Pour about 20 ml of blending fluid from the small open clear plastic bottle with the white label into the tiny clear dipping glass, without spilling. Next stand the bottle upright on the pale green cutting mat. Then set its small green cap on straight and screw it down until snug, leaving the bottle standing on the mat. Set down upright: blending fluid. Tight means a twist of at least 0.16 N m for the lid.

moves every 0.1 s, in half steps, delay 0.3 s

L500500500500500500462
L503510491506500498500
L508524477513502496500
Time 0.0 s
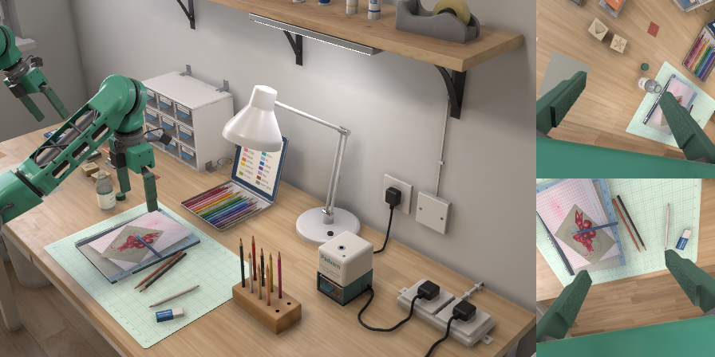C530 R420686550500600500568500426104e354659493 L344677646538592511582472449104e267671580

L514544456522504491500
L517558440530504489500
L521566431536504487500
L523566430538506486500
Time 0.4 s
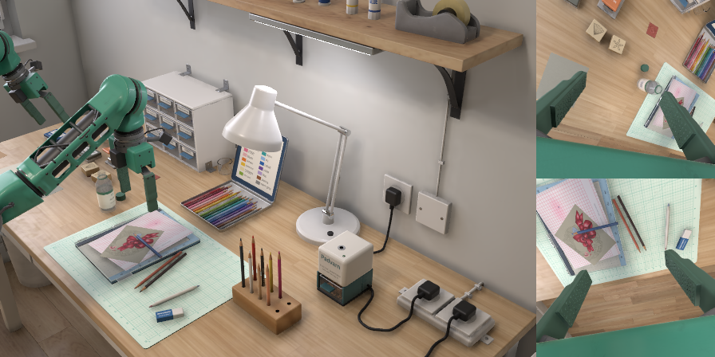C530 R420686550500600500568500426104e354659493 L345680643540590516581474447104e265675578

L526564436537506485500
L531560443537506485500
L536562445537506485500
L541560450537504485500
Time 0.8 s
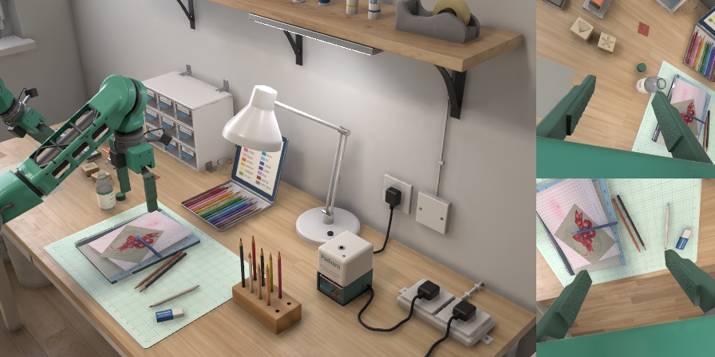C530 R420686550500600500568500426104e354659493 L349693629549580536577481439074e254690562

L546562453537504485500
L549560456537504485500
L542554460534506488500
L534542467526504490500
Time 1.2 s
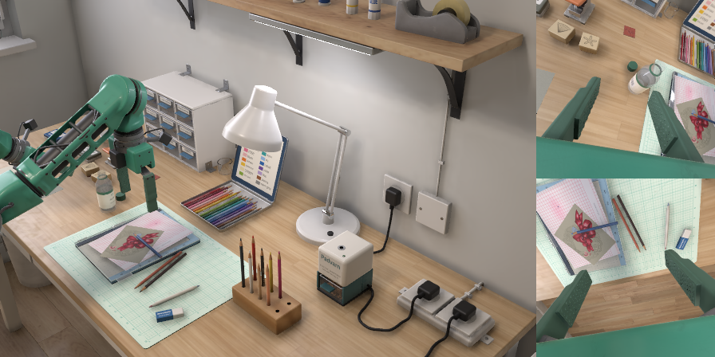C530 R420686550500600500568500426104e354659493 L357706618557563553573490432066e239697553

L523526478517502493500
L512510492509502495500
hold
L499500502500500500500
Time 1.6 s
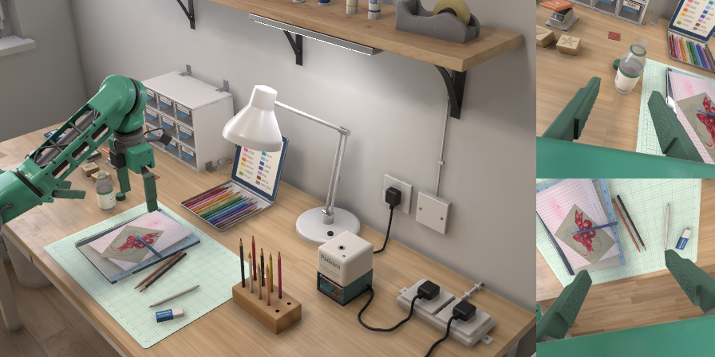C530 R420686550500600500568500426104e354659493 L365716611563546562570499429066e233701553

hold
L500500500
L502502501500500500497
L509508510505500496500
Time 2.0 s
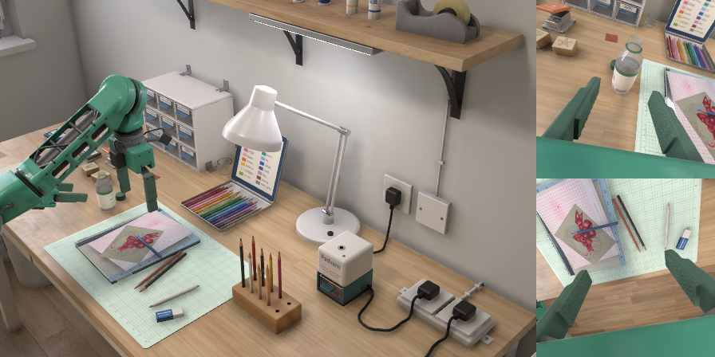C530 R420686550500600500568500426104e354659493 L365717610564544563570500429066e232701553

L521516521508500491500
L533526532512500486500
L541528540516500485500
L544532541518500484500
L543530539516500485500
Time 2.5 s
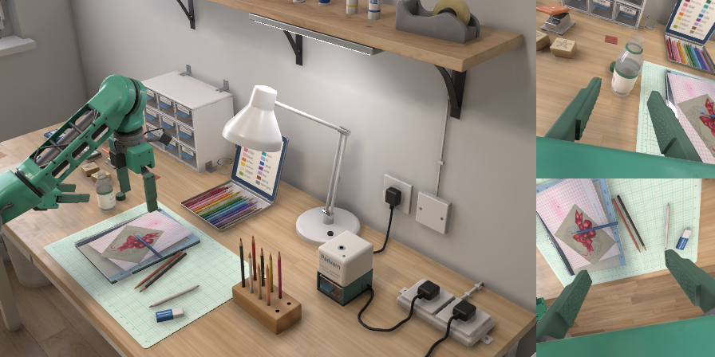C530 R420686550500600500568500426104e354659493 L367719612565541564570500429063e234702554

L538526536511500488500
L533516534506500492500
L525510526
L515506516500500500480
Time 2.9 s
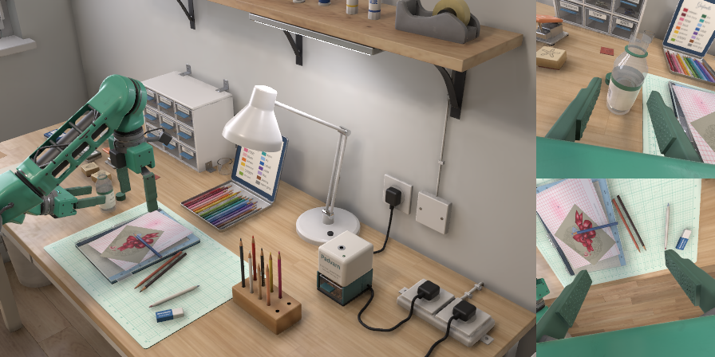C530 R420686550500600500568500426104e353659493 L376725620569526568570501429063e241705555

L507504508
L503502503500500500500
L502500501
hold
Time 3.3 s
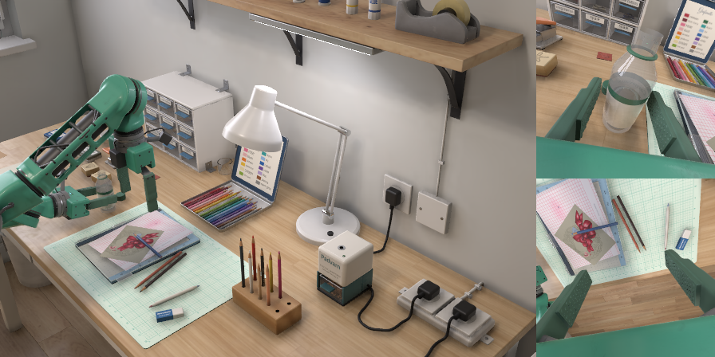C530 R420686550500600500568500426104e353659493 L381727626569522569570500429063e247706556

hold
L500500500
hold
hold
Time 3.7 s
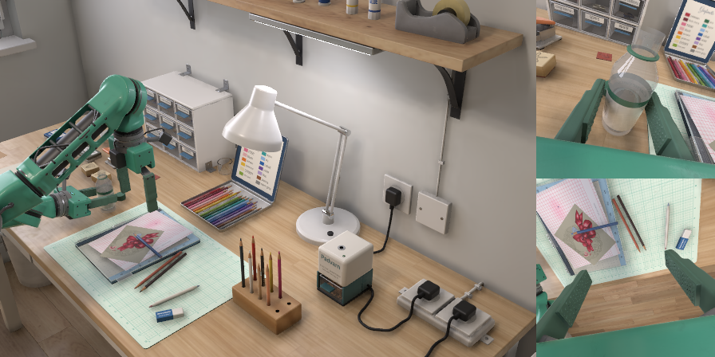C530 R420686550500600500568500426104e354659493 L382727626569522569570500429050e247706556

L502486501
L507470504
L516454510
L526454517497498503500
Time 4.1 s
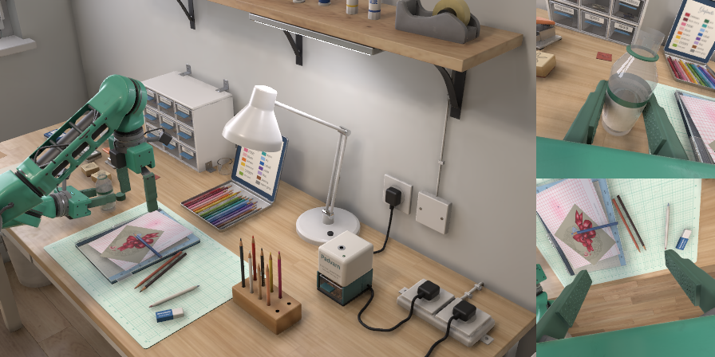C530 R420686550500600500568500426104e354659493 L382727626569522569570500429045e247706556

L549462529494494506500
L569476542493490511500
L582490550491488513500
L585492552491488511500
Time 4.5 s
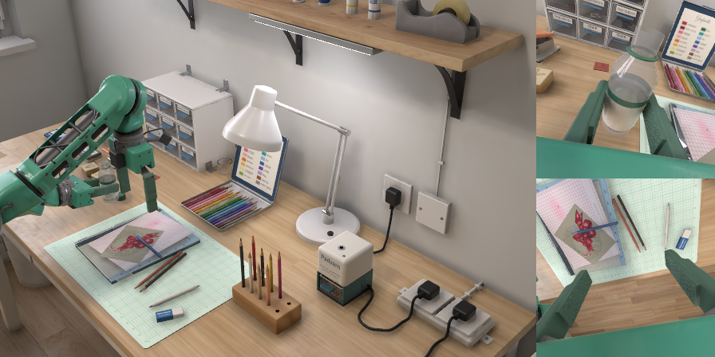C530 R420686550500600500568500426104e354659493 L386719629569524569571500429045e250705557

L584494550489488512500
L582496550490488514500
L587494551490488514500
L584496550489490512500
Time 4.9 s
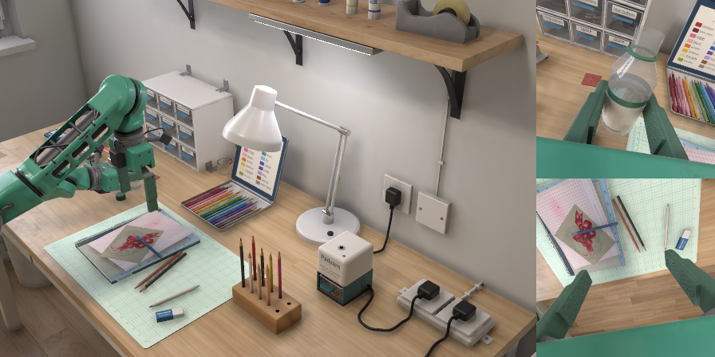C530 R420686550500600500568500426104e353659493 L402717638561532572576502435045e271700564

L571494541490492509500
L551498530494492508500
L526500515
L509502503
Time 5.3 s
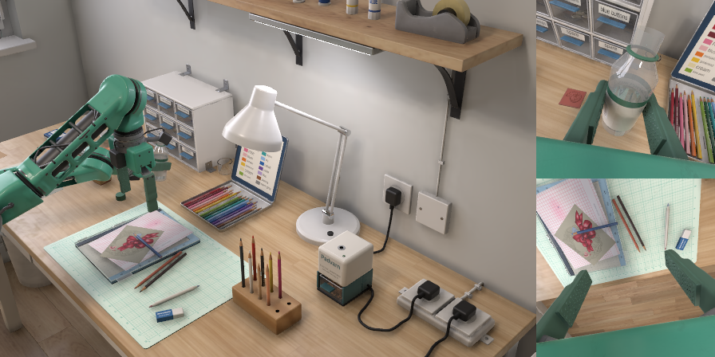C530 R420686550500600500568500426104e353659493 L419716649552543574581504441045e294686571

L500502500498500501500
hold
hold
hold
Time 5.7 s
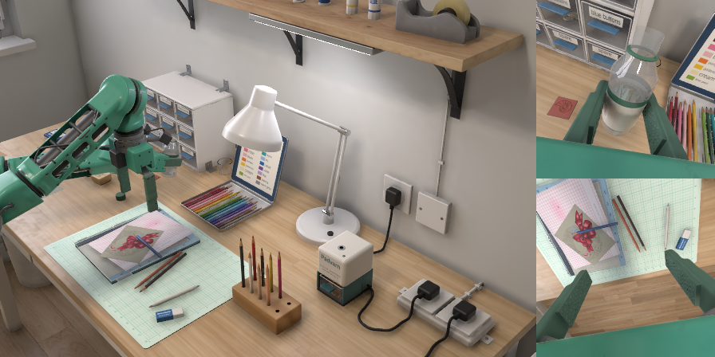C530 R420686550500600500568500426104e353659493 L424715652548545575582505444045e304677575

L498500501
L496500501 B500500499
L493500504 B501500497
L489500505500498500500 B502500496
